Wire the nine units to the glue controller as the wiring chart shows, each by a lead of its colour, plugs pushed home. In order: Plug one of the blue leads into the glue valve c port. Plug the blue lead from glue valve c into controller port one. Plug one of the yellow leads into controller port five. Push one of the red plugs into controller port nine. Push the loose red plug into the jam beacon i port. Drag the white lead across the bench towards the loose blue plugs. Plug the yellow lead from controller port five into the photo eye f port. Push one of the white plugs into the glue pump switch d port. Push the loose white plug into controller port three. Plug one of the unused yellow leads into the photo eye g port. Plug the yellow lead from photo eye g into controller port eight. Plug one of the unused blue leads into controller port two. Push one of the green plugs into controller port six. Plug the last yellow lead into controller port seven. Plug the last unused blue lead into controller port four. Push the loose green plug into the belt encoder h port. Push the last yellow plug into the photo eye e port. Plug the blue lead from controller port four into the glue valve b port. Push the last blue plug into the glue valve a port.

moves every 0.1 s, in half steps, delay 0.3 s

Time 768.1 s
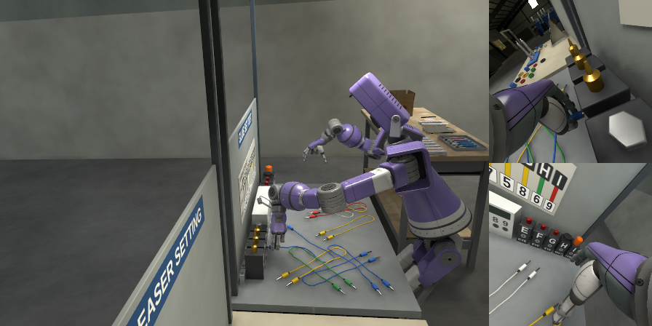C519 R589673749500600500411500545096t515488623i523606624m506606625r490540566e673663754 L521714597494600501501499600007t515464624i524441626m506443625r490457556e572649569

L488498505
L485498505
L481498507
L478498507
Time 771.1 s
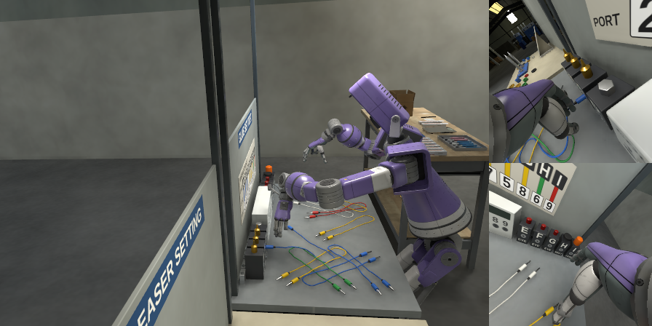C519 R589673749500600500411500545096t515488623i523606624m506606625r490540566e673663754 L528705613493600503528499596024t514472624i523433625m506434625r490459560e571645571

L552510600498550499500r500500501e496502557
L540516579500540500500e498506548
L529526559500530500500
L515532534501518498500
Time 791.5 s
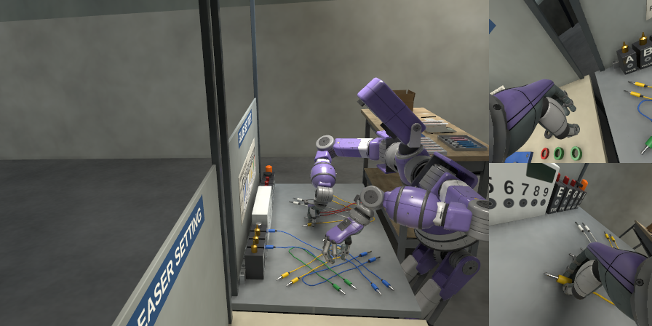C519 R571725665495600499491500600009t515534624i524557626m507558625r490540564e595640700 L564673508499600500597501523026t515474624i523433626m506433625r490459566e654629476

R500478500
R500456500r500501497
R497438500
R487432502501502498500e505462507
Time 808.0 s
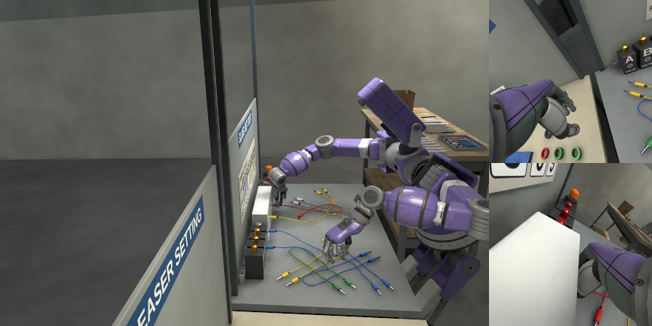C519 R533714699496600501531500595007t513536624i523558626m505558625r489543556e593639697 L564673508499600500597501523026t515474624i523433626m506433625r490459566e654628476

R476498498
R477498499
R480498499
R479498497t506529487i498483493
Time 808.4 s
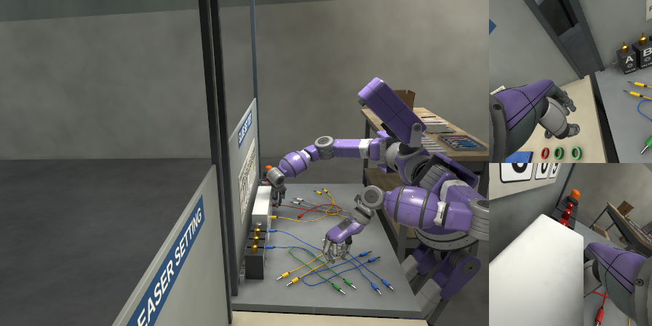C519 R531714699496600501531500595007t513536624i523558626m505558625r489543555e592639696 L564673508499600500597501523026t515474624i523433626m506433625r490459566e654628476

R477498499
R479498497
R481498497500500500500
R486498498
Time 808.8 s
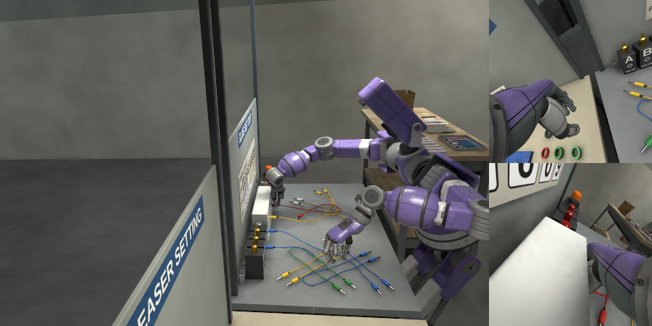C519 R530714700495600501531500595007t512536624i523558626m505559625r489543555e591640694 L565672508499600500597501523026t515474624i523433626m506433625r490459566e654628476

R491498498
R494498498
R494498498
hold
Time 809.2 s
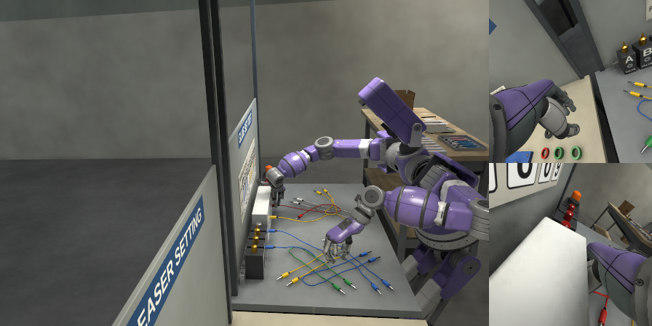C519 R530714700495600501531501595007t512536624i524558626m505559625r489543555e591640695 L564672508499600500597501523026t515474624i523433626m506433625r490459566e654628476

hold
R498500499500500500500
hold
hold
hold
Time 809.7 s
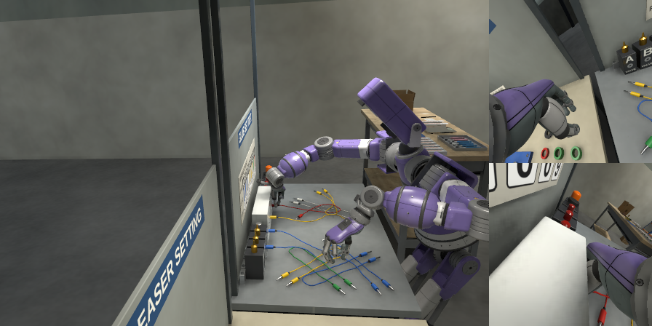C519 R530714700495600501531500595007t513536624i524558626m505559625r489543555e592640695 L564673508499600500597501523026t515474624i523433626m506433625r490459566e654628476

R500500500
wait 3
Rt503524490i497487495m500489495
R496498499t501509497i499495498m500496498
R494498498t500499500i500501500m500501500
R494498498t500499500i500501500m500501500
R494498498t500498500i500501500m500501500
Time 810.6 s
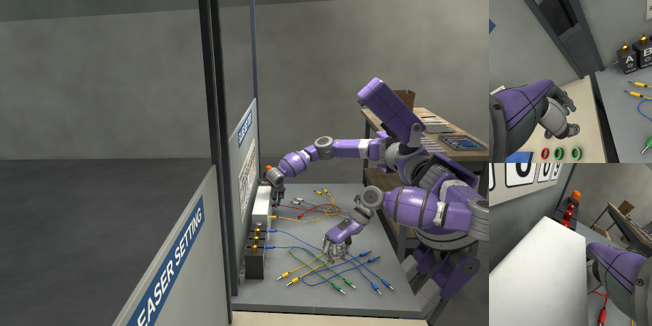C519 R530714700495600501531500595007t513536624i525558626m505558625r489543555e592640696 L564673508499600500597501523026t515474624i523433626m506433625r490459566e654628476

Rt501498500i500502500m500502500
Rt501495500i500505500m500504500r500500501
Rt502495500i499505499m501505499r500499505
Rt502495500i499503499
Rt502497500i499500499m501500500r501499505
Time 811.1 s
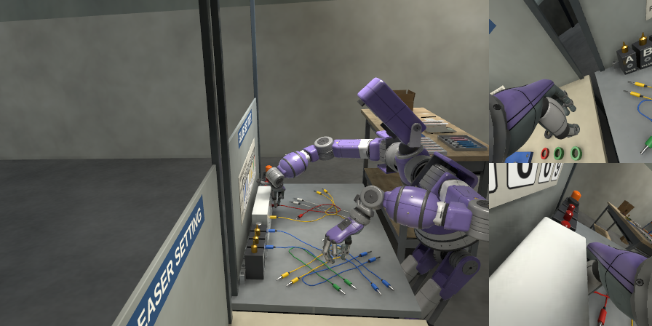C519 R530713699495600501531501595013t513533624i525561626m505562626r489543555e592640695 L564673508499600500597501523026t515474624i523433626m506433625r490459566e654628476

Rt502498501r501499505
R498492499r500499505
R504484498m500499500
R518474494500494497500t502500500
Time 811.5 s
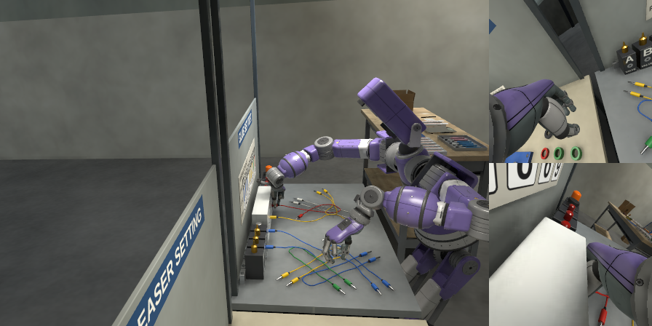C519 R529713699494600501531501595022t514528624i524565625m506566625r490542561e592640695 L564673508499600500597501523026t515474624i523433626m506433625r490459566e654628476

R533468489500486497500t501498500i500503500m500503500
R555476479501472498500t500498500
R573492470501458498500t499499500
R588510462500444500500e563490559
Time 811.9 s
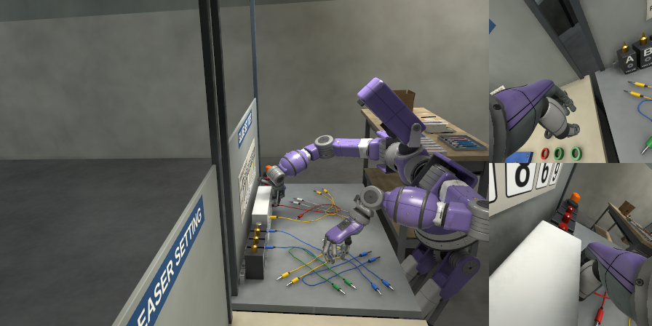C519 R531710699494600501529501596022t516527625i524564625m506564625r490541565e593638698 L564673508499600500597501523026t515474624i523433626m506433625r490459566e654628476

R598522453498434499500e570492560
R605524448498430499500
R609526446500428497500
R596522453498434499500
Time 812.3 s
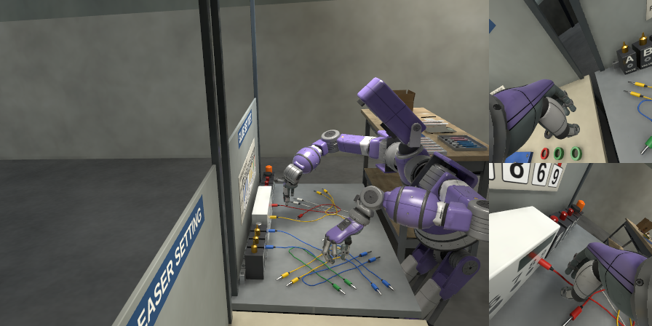C519 R546708692494600500498499600026t516526625i524567625m506567625r490541566e605634710 L564673508499600500597501523026t515474624i523433626m506433625r490459566e654628476

R579522460498444499500
R555514473498462499500
R536508483498476499500
R515504492500488500500
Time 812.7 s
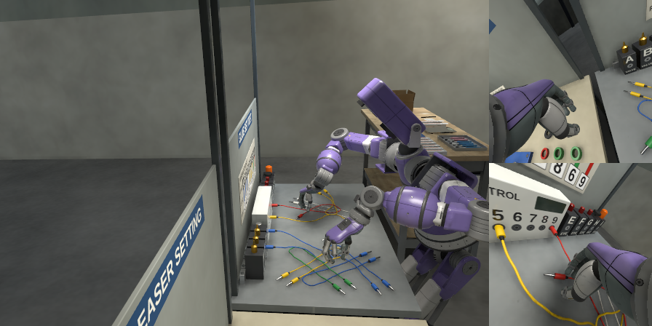C519 R568713681495600498448499586026t516526625i524567625m506567625r490541566e620636720 L564673508499600500597501523026t515474624i523433626m506433625r490459566e654629476

R504502498
hold
hold
R500500500
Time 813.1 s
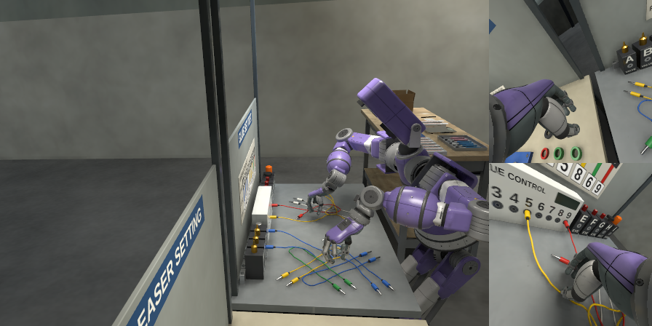C519 R577715677496600497432499573026t516526625i524567625m506567625r490541566e626638723 L564673508499600500597501523026t515474624i523433626m506433625r490459566e654629476

B502496500
B506488499
B511479498
B514474497
B514472496
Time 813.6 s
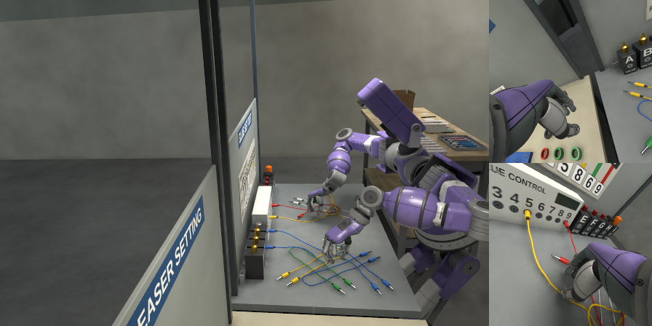C519 R576715678496600497432499573026t516526625i524567625m506567625r490541566e626638723 L564673509499600500597501523026t515474624i523433626m506433625r490459566e654629477

B512475497
B509482498
B505492499
hold
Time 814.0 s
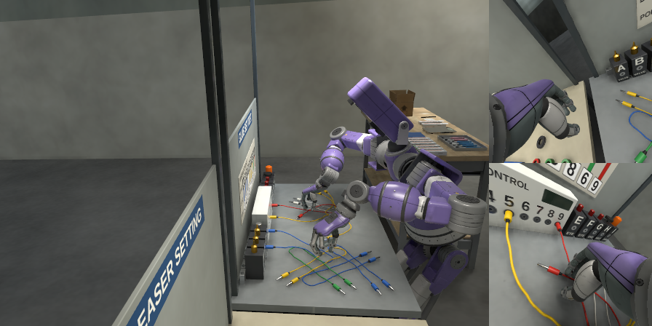C519 R570716690496600497433500574026t516526625i524567625m506567625r490541566e621638734 L556673521500600500597501522026t515474624i523433626m506433625r490459566e647629487

R502498494500500500500
hold
hold
hold
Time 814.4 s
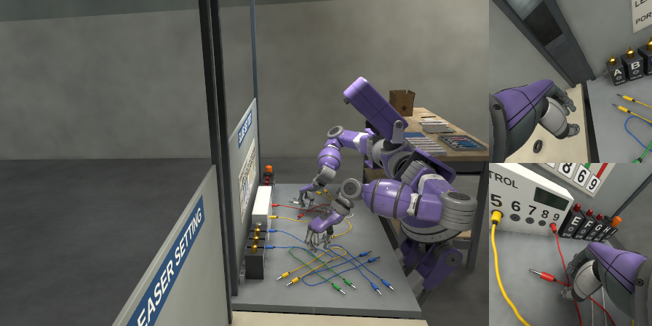C519 R569715693496600497433500574026t516526625i524567625m506567625r490541566e618638739 L554673525500600500598501522026t515474624i523433626m506433625r490459566e643629492

hold
hold
R491500495
R481502492500498500500
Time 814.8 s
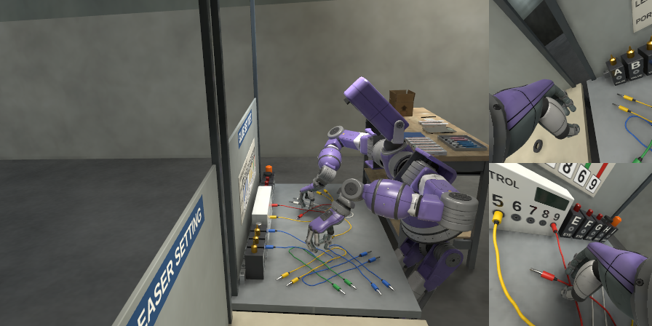C519 R569715693496600496433500574026t516526625i524567625m506567625r490541566e619638738 L554673525499600500598501522026t515474624i523433626m506433625r490459566e643629491

R471516488500496500500
R468530485
R475536489500498500500
R487534494t499504500i500498500m500497500
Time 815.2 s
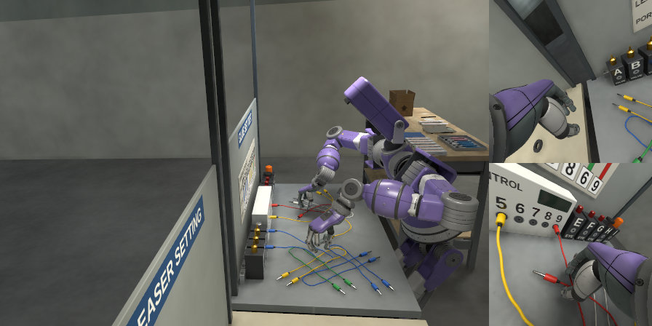C519 R566716692496600496432500573026t516526625i524567625m506567625r490541566e617638737 L554673525499600500598501522026t515474624i523433626m506433625r490459566e643629491

R494526498t499507500i500496500m500495500
R500516500t500506500i500496500
R500508500t500506500i500496500m500495500
R500504500t500505500i500496500m500495500
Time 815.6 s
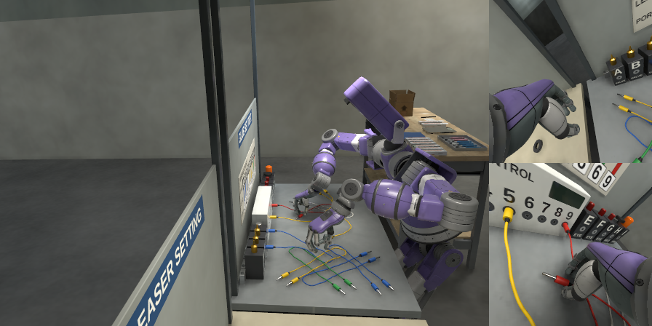C519 R562723690497600496431500572023t515528625i524566625m506566625r490541566e610640734 L554673524499600500598501522026t515474624i523433626m506433625r490459566e643629491

Rt500505500i500496500m500495500
Rt500501499i500495500m500495500
Rt500504499i500499500m500498500
Rt501511497i499496499m500496498r500500499
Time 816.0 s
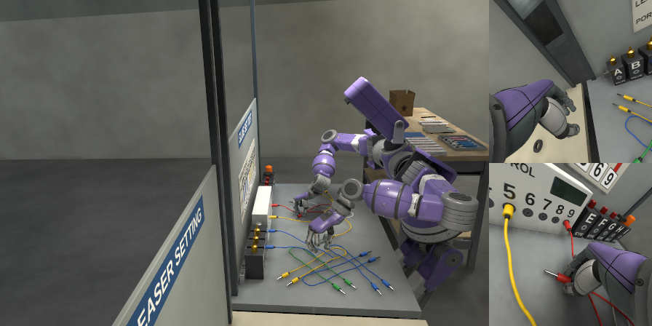C519 R561725690496600496431500572011t515534625i524561625m506560625r490541566e609641733 L554673524499600500598501522026t515474624i523433626m506433625r490459566e643629491

Rt501516495i499494498m500494497r500500497
Rt502517494i499492497m500493496
Rm499493497r500500497
Rr500500497
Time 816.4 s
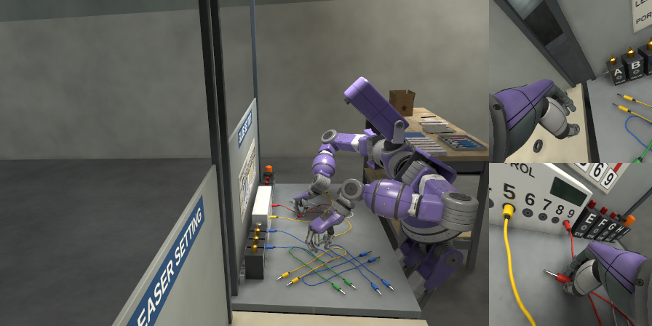C519 R561725690496600496431500572009t515536625i524560626m506559625r490541565e609641734 L554673524499600500598501522026t515474624i523433626m506433625r490459566e643629491

hold
R500492500r500501497
R502478501
R500452500e513480509
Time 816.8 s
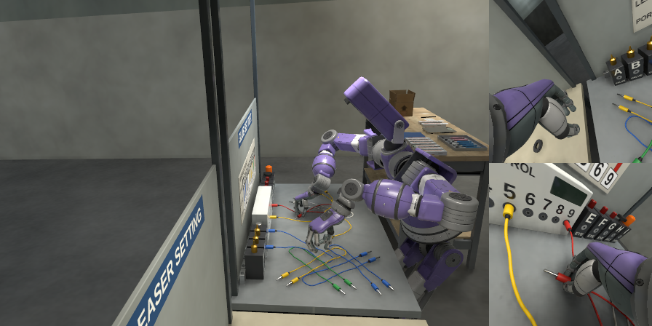C519 R561725690496600496431500572008t515537624i524560626m506559625r490541561e609641733 L554673524499600500598501522026t515474624i523433626m506433625r490459566e643629491

R497434503r500501497e519474511
R498432517500506500500e530476515
R497440537500512500500e540480518
R497460566500520500500e551488520
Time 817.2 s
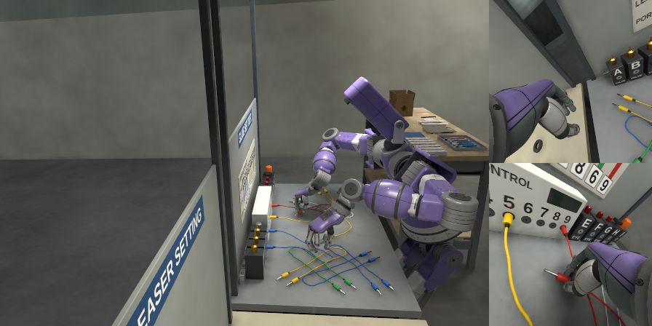C519 R562718690496600496431500572008t515537624i524560626m506559625r490542558e611639735 L554673525499600500598501522026t515474624i523433626m506433625r490459566e643629491

R494480593500530500500e557496520
R493494610501536498500e553496519
R493500623501540498500
R491500627500542500500
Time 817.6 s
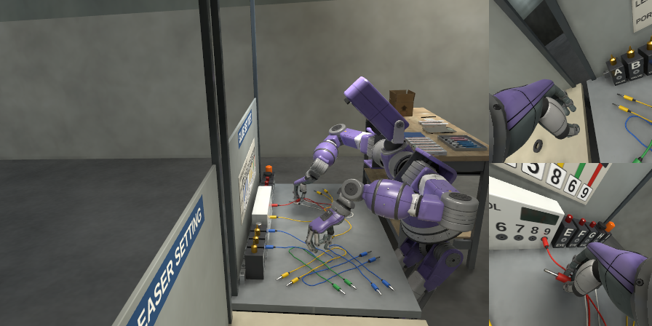C519 R561707701496600497440500580008t515537624i524560626m506559625r490542556e620635739 L554673524499600500598501522026t515474624i523433626m506433625r490459566e643629491

R493500625500542500500
R493500628501542498500
R493500625503540500500
R493500628502542501500
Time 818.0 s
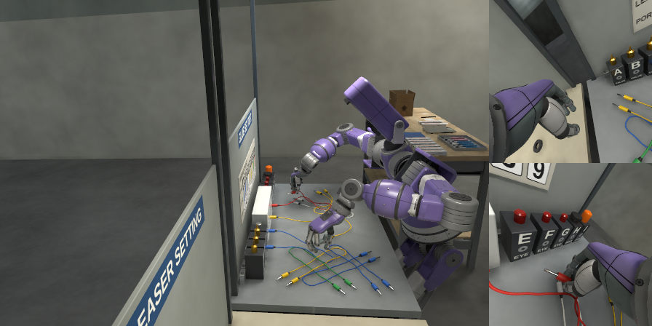C519 R559706727496600498467501594008t515537624i524560626m506559625r490542556e630635742 L554673524499600500598501522026t515474624i523433626m506433625r490459566e643629491

R493500625502540501500
R491500618503538500500
R488504613501536498500e451496490
R483512588500528500500e445496484
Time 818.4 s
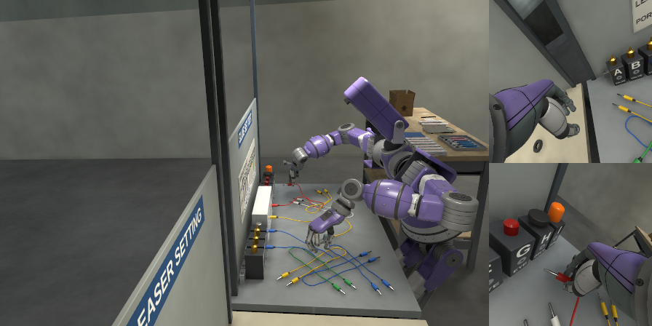C519 R558707755495600499498501600008t515537624i524560626m506559625r490542556e632635742 L554673524499600500598501522026t515474624i523433626m506433625r490459566e643629491

R478516566502520501500
R477526536503510500500
R477528515503504500500
R483522504
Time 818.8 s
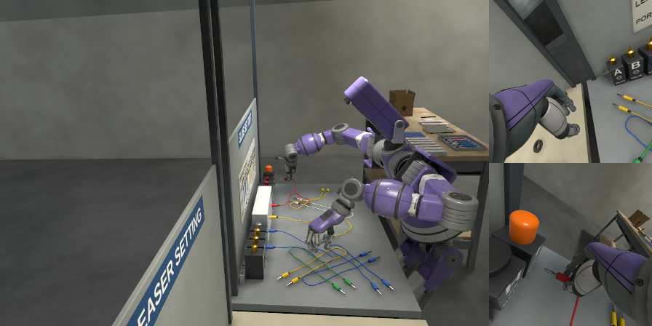C519 R555708777496600499522502598008t515537624i524560626m506559625r490542556e623634740 L554673525499600500598501522026t515474624i523433626m506433625r490459566e643629491

R492514501
R494506500
hold
hold
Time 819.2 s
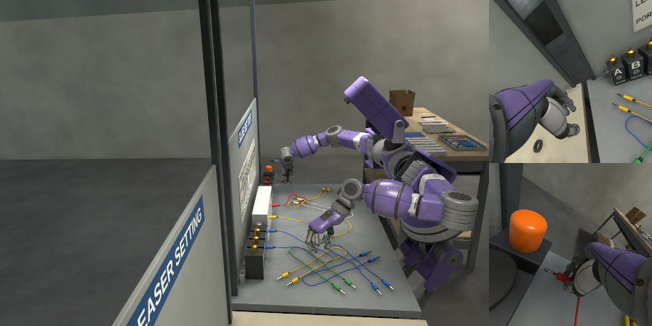C519 R551713781496600500525501597008t515537624i524560626m506559625r490542556e615637737 L554673524499600500598501522026t515474624i523433626m506433625r490459566e643628491

hold
hold
R498500499500498500500
R496500499501496498500
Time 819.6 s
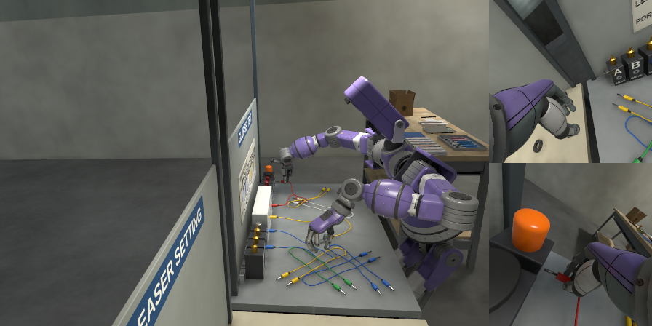C519 R550714781496600500525501597008t515537624i524560626m506559625r490542556e614637736 L554673524499600500598501522026t515474624i523433626m506433625r490459566e643628491

R493500499501494498500
R490500499
R489500501
R489500501
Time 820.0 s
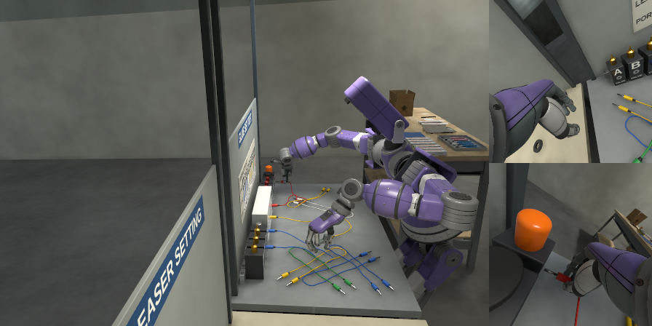C519 R550714781497600501523500597008t515537624i524560626m506559625r490542556e613637736 L554673524499600500598501522026t515474624i523433626m506433625r490459566e643628491

R490500502
R489500501
R489500501
R489500501
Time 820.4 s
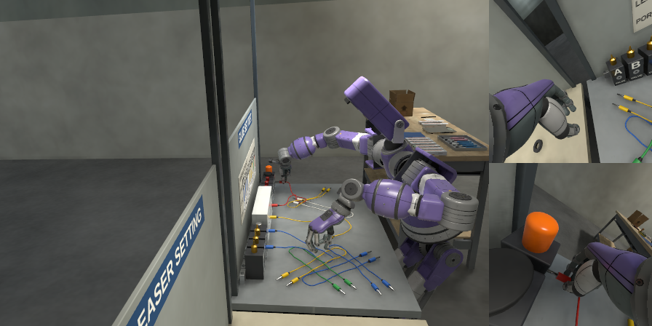C519 R548714781497600501522500597008t516537624i524561626m506559625r490542556e611637735 L554673524499600500598501522026t515474624i523433626m506433625r490459566e643628491

R489500501
R486500501
R486500501
R490498499
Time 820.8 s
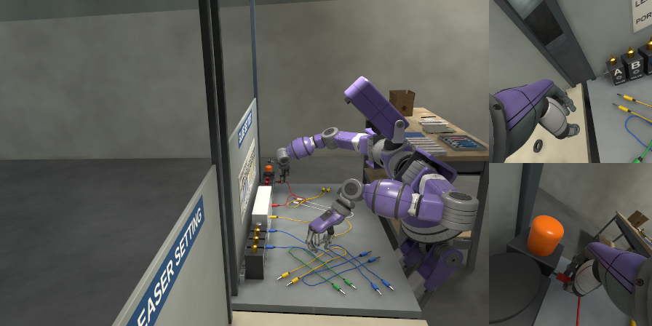C519 R546714781497600501522500597008t515537624i524560626m506559625r490542556e609638734 L554673524499600500598501522026t515474624i523433626m506433625r490459566e643628491

hold
hold
hold
R496500499t503523491i498488496m500489495
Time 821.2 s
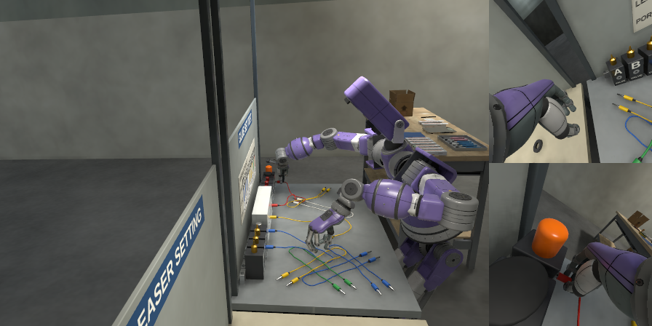C519 R544714781497600501522500597008t514537624i524560626m506559625r490542556e607639733 L554673524499600500598501522026t515474624i523433626m506433625r490459566e643628491

Rt504530486i497485494m500486493
Rt504531486i497484494m499485493
Rr500501500
R493500499
R490498499
R486498498
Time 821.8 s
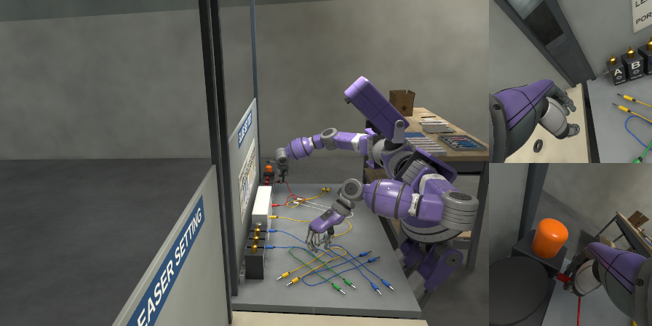C519 R544714781497600501522500597007t514538624i524560625m506558625r490543556e607639733 L554673524499600500598501522026t515474624i523433626m506433625r490459566e643628491

R483498498
R480500499
R477500496
R475498495
